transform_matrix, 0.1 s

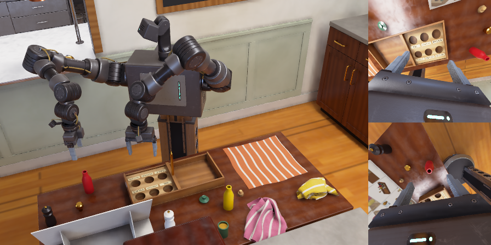R 465 -319 242, 0 0 -100, -99 -17 0, 83. L 456 -23 259, 0 0 -100, 5 -100 0, 96. Base. Camera 1634 423 1272, -80 -18 -57, -19 98 -4
right matrix: 0.172 -0.985 0.000 0.465 -0.985 -0.172 -0.003 -0.319 0.003 0.001 -1.000 0.242; gripper: 0.083
left matrix: 0.999 0.051 0.000 0.456 0.051 -0.999 0.001 -0.023 0.000 -0.001 -1.000 0.259; gripper: 0.096
base: 0.000 0.000 0.000

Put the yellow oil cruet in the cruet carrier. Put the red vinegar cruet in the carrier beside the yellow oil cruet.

right matrix: 0.181 -0.984 0.000 0.466 -0.984 -0.181 -0.003 -0.317 0.003 0.001 -1.000 0.232; gripper: 0.072
left matrix: 0.986 0.164 0.000 0.459 0.164 -0.986 0.001 0.023 0.000 -0.001 -1.000 0.261; gripper: 0.072
